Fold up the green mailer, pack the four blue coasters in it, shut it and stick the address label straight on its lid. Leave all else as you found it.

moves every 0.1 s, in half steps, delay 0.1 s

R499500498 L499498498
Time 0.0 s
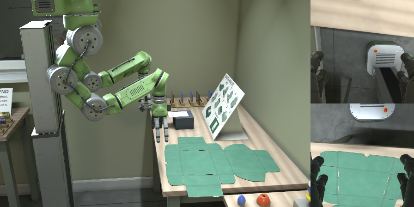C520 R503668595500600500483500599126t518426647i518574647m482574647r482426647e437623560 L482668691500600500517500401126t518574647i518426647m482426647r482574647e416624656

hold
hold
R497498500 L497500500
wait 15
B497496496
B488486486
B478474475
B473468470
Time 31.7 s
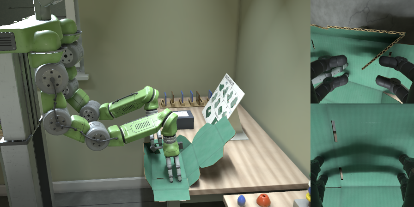C520 R519707578510599501493500600126t519426647i518572647m482574647r482426647e440650550 L500695611512595471496530595046t518532631i518469631m482469630r482531631e419658635

Ri500496502 Lt500497500
Rt500504501
Ri500497501
Rt500503501
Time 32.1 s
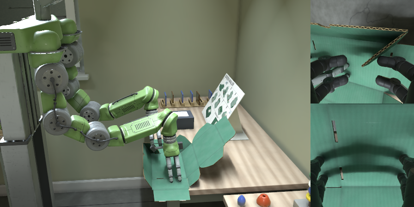C520 R519707578510599501493500600126t519427647i518572647m482574647r482426647e440650550 L499695611512595470495530595044t518529631i518469631m482469630r482531631e419659635

L508498501t500503502i500497503m500496503r500504503
Ri500498501 L527496504t500508510i500491511m500491511r500509511
L541494506t500519516i500490514m500490514r500510514
Ri500499501 L543498506506500501500t500519514i500484512m500484512r500516512
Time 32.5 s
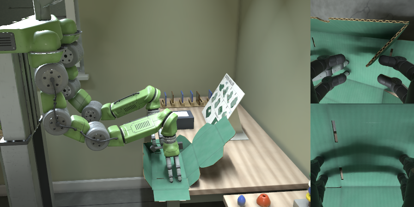C520 R519707578511599501493500600126t519426647i518572647m482574647r482426647e440650550 L503695612512595470495531595056t518535637i518463637m482463637r482537637e421658635

Rt500503501 L539500504513500500500t500515507i500487507m500487507r500513507
L534502501520500499500t500508502
R492510496t500505501i500496500m500496500r500504500 L529506497524500501500t500501499
R495474484500502500500t500510500i500491499m500490500r500510500 L526508497527500501500r500501500
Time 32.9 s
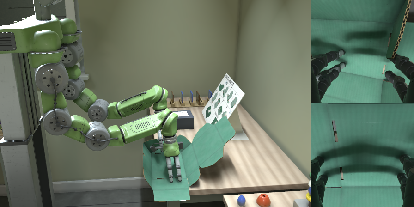C520 R518707578510599501493500600126t518427647i518573647m482573647r482427647e440650550 L511695613511598482495519598090t518554648i518448647m482448647r482552647e431655633

R497436474t500512500i500489500m500488500r500512500 L524510498527500501500
R498410468500504497500t500510499i500490499m500489499r500511499 L519510495526500500500
R488420469500512497500t500507499i500490499m500489499r500511499 L512510493520500499500
R481448474506528498500t500505500i500489500m500489500r500511500 L508508494
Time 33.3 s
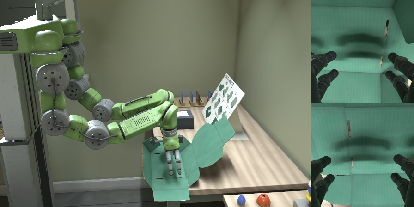C520 R518693572511599501497500600103t518441647i518559647m482558646r482442647e439647548 L516698612510599499495502600088t518552647i518448647m482448647r482552647e436653629

R477474478510544497500t500505500i500488500m500488500r500512500 L503510495503500500500
R471490480513552497500t500506500i500488499m500487497r500513497 L502512493
R465496479515554496500t500508500i500488496m500488494r500512494 L499514493
R464500478515552496500t500508500i500488490m500487488r500513488 L498514491
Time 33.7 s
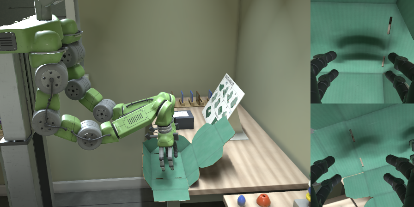C520 R513690567515599505530490595081t518448647i518545645m482543644r482458644e431647544 L517700611510600500495500600088t518552647i518448647m482448647r482552647e437653628

R461500477513552497500t500509499i500487485m500488486r500512486 L498512491
R461500477513554497500t500509496i500491488m500496494r500504494 L499512493
R461502477515554496500t500509492i500497493m500497495r500503495e446514484 L499516493e502500499
R461502477513554494500t500509488i500499498 L499522496
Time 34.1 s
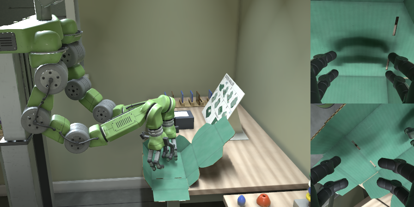C520 R505690563520598509563480575056t518460643i518531631m482533633r482467633e420649541 L517703609510600500495500600088t518552647i518448647m482448647r482552647e437654627

R462502479513552497500t500511489i500499499m500498499r500502499 L499528498
R462500479513552497500t500513497i500488496m500489496r500511496 L500528500
R462502479513552497500t500498501i500499500m500500499r500500499 L497526500
R463506483512550496500t500499497 L494522502
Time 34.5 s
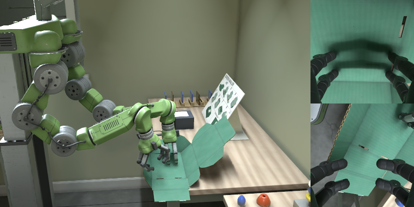C520 R499690559526596509583473549039t518472634i518527629m482527630r482473630e411650539 L517707609510599499495501600088t518552646i518448647m482448647r482552647e437654627

R469508487510540497500m500505501r500495501 L494522502503500500500
R475510492506522498500
R481510495
R482512497i500501500
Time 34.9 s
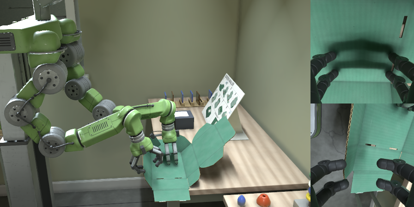C520 R493691556530595509591469527046t518469631i518530631m482530630r482470630e401650537 L517707609510599500496501600088t518552646i518448646m482448647r482552647e437654627

R480512498
R482512499 Li500501501
R486510501
R493506501 Lt500499501
